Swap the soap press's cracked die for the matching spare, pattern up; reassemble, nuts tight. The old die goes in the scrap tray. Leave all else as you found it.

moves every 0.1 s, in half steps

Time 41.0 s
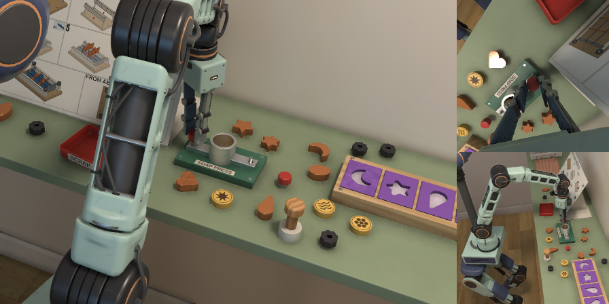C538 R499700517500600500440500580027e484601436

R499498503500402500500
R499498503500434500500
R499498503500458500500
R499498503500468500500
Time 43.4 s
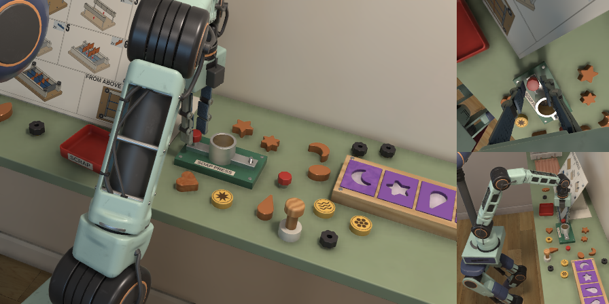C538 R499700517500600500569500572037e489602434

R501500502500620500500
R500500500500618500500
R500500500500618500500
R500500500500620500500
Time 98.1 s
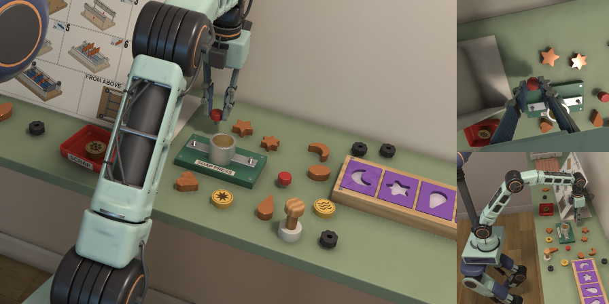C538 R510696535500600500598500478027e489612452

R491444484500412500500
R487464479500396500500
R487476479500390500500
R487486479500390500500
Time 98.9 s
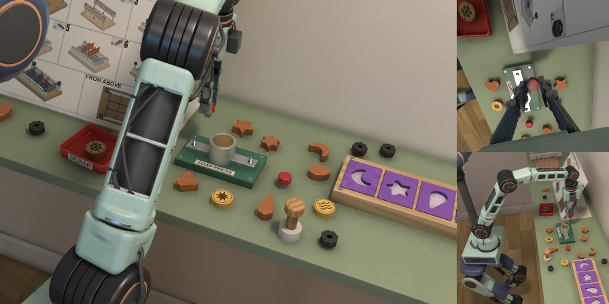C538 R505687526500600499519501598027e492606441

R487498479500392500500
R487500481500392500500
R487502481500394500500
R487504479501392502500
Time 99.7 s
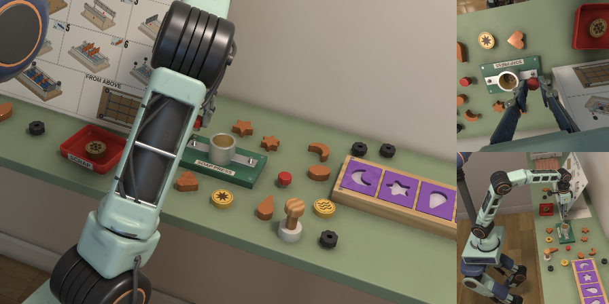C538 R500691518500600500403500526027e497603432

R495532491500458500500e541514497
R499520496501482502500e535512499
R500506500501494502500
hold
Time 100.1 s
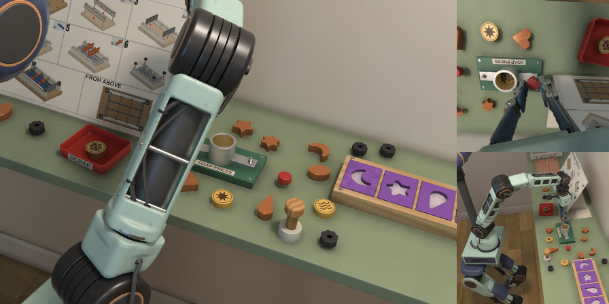C538 R499695517499600500400499506027e503605431

hold
hold
R500504500
R500508500
R500512500
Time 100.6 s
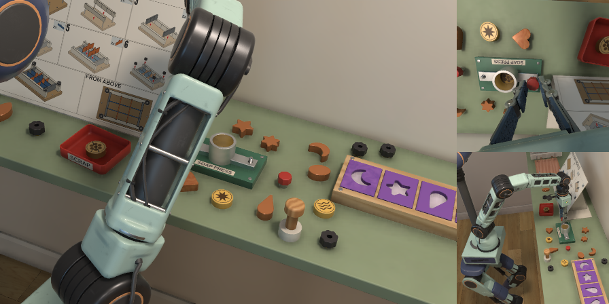C538 R499696517499600500400500506027e503605432

R500510500
R500510500
R500512500
R500510500
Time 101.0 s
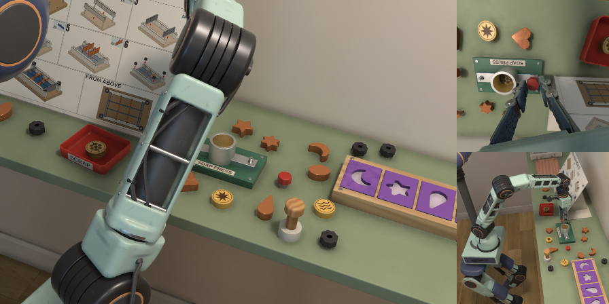C538 R499699517500600500400500506027e503605432

R500506500
R500504500
R500500500
hold
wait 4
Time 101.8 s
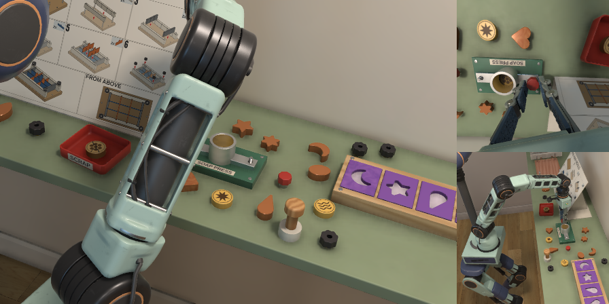C538 R500699517500600500400500506027e503606432

R500500500500548500500
R500500500498598501500
R500502500498616501500
R499502498500618500500
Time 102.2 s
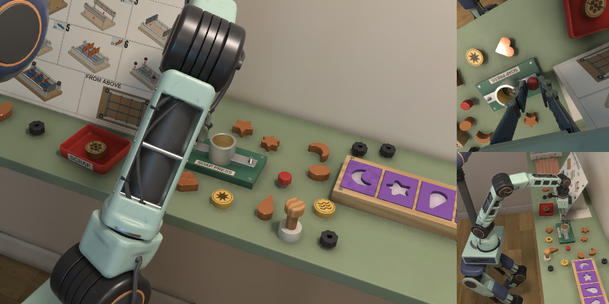C538 R499699517499600499420500560027e499604433

R499502498499616498500
R499502498498618501500
R499502498498616501500
R499502498497616499500
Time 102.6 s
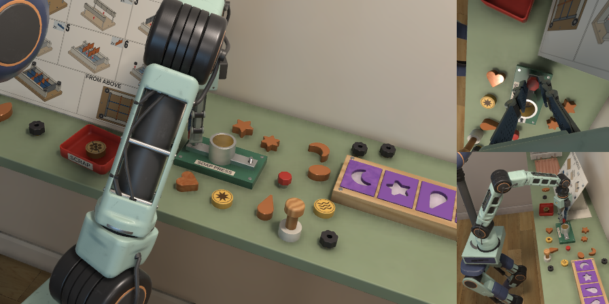C538 R499699517500600500495500600027e494602433

R499502498498618501500
R499502498498616501500
R499502498498616501500
R499502498498616501500
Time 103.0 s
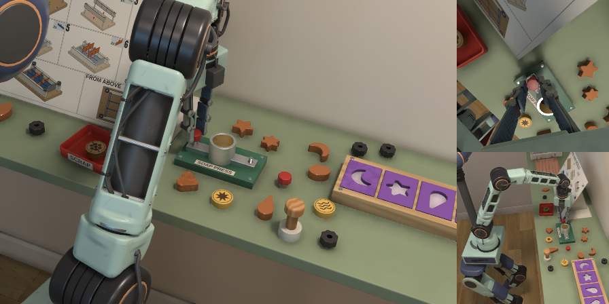C538 R499699517500600500574500567027e489602434

R499502498498618501500
R499502498498618501500
R499502498498618501500
R499504498498616501500
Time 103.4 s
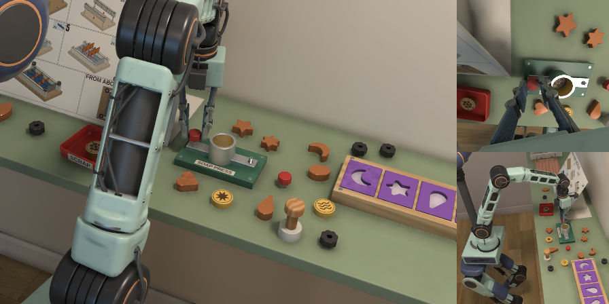C538 R499699517500600500599500485027e485601435

R499504498499618503500
R499504498499618503500
R499504498499618503500
R499504498498616501500
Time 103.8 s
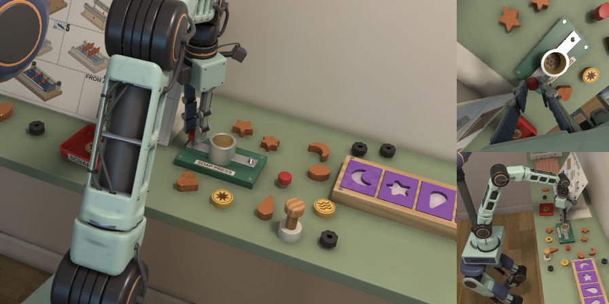C538 R499699517500600500560500420027e482601436

R499504498500616500500
R499504498500618500500
R499504498500618500500
R499504498500616500500
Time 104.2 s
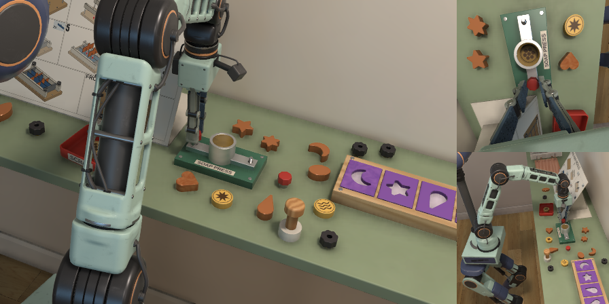C538 R499699517500600500465500406027e478601437

R499504498500616500500
R499504498500618500500
R499504498500616500500
R499504498497610499500
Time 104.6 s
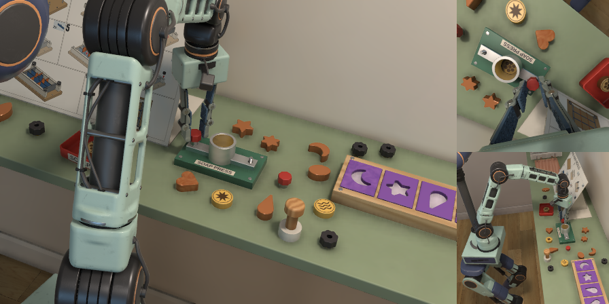C538 R499699517500600500410500457027e475601437

R499504498497582499500
R499504498500548500500
R501504497500534500500
R501504497498532501500
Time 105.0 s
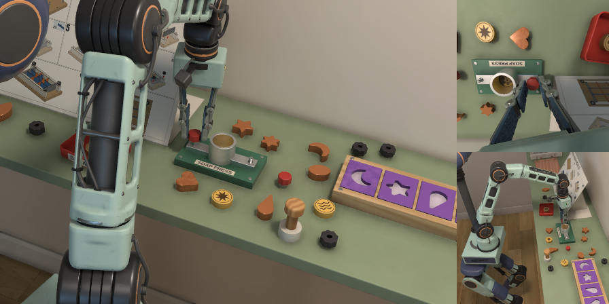C538 R499699517500600500401500513027e473601438

R501506497497532499500e465508516
R501508497497532499500e435516526
R501508497497530499500e424522531
R501506497497520499500e443520525
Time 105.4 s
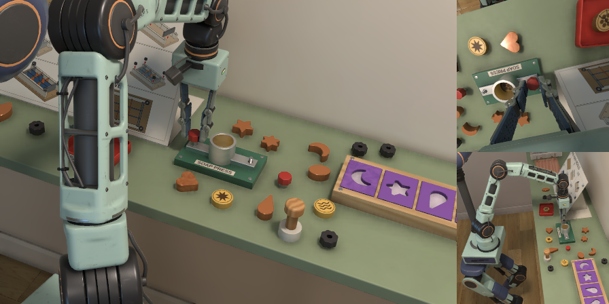C538 R499699517499600500407499536027e462604442

R501506497497508499500
hold
hold
R499506498497500499511
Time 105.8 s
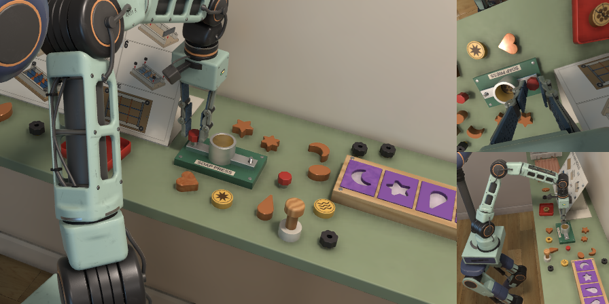C538 R499699517499600500408499540027e459605443

R499506498497492499500
R498504501500450500500
R498500501500408500500
R500498500500390500500
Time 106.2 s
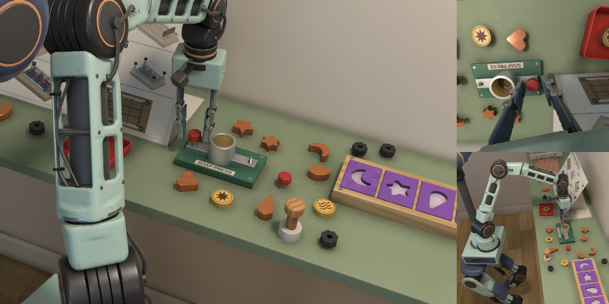C538 R499700517500600500400500505038e461604442

R501498502500388500500
R503500501500384500500
R500500500501386502500
R500500500501388502500
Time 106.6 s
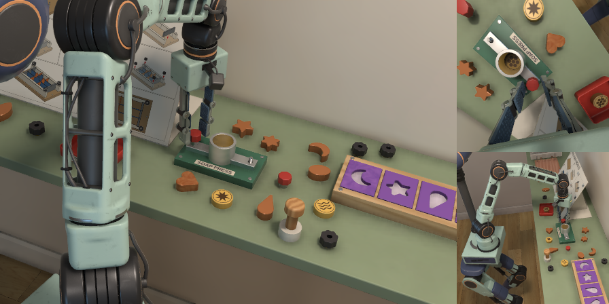C538 R499700517500600500430500428038e466603440

R500500500500386500500
R500500500500386500500
R500500500500386500500
R500500500500386500500
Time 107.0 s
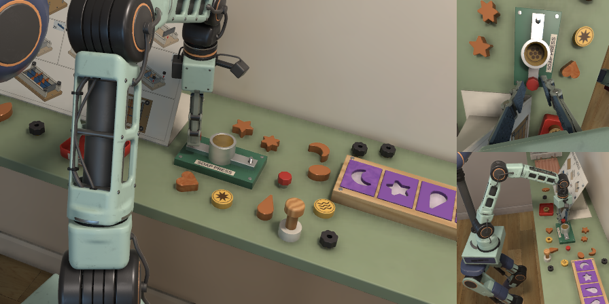C538 R499700517500600500509500400038e471602439

R500500500498386501500
R500500500498388501500e510500499
R500500500501388502500
R500500500501388502500
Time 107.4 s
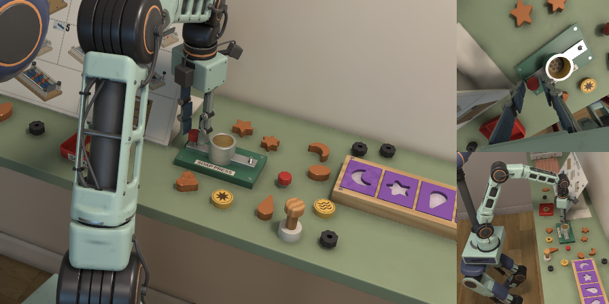C538 R499700517500600499581500441038e474602438

R502500499500384500500
R500500500500386500500
R500498500500386500500
R500498500500386500500
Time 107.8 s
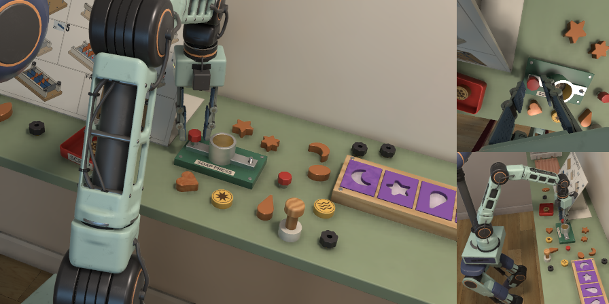C538 R499700517500600500597500524038e478601437

R500500500501388502500
R500500500501388502500
R500500500500386500500
R498500501500384500500
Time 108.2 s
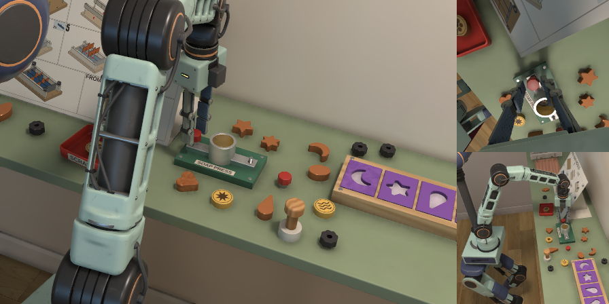C538 R499699517500600500545500589038e481601436

R500500500500386500500
R502500499500386500500e508500499
R500500500500386500500
R498500501500386500500
